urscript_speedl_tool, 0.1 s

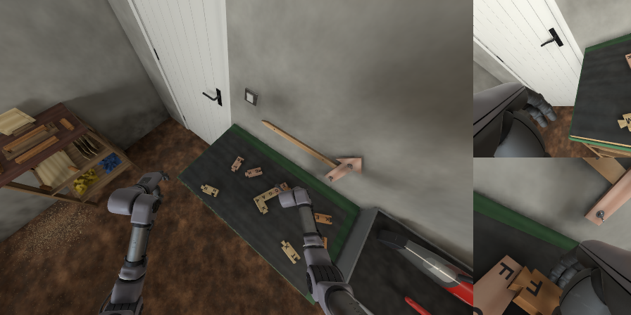R 323 937 226, 0 100 0, 88 0 47, 39, tips 15 19 124, 23 73 125, 5 73 125, -12 43 55, -28 41 51. L -330 695 205, 0 100 0, 0 0 -100, 66, tips 15 -6 124, 24 -87 125, 5 -87 125, -11 -40 66, -27 -38 59. Base. Head 0 63. Camera 1846, 0 89 45, 100 0 0

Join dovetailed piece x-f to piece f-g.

speedl(in_tool([0.012, 0.003, 0.042, 0.00, 0.00, 0.00]), a=5) # right
rq_move(188) # right
set_thumb([0.000, 0.000, 0.000]) # right
set_index([0.000, 0.000, 0.000]) # right
set_middle([0.000, 0.000, 0.000]) # right
set_ring([0.000, 0.000, 0.000]) # right
set_little([0.000, 0.000, 0.000]) # right
speedl(in_tool([0.000, 0.000, 0.000, 0.00, 0.00, 0.00]), a=5) # left
rq_move(80) # left
set_thumb([0.000, 0.000, 0.000]) # left
set_index([0.000, 0.000, 0.000]) # left
set_middle([0.000, 0.000, 0.000]) # left
set_ring([0.000, 0.000, 0.000]) # left
set_little([0.000, 0.000, 0.000]) # left
set_base([0.000, 0.000, 0.00])
set_head([0.00, 0.00])
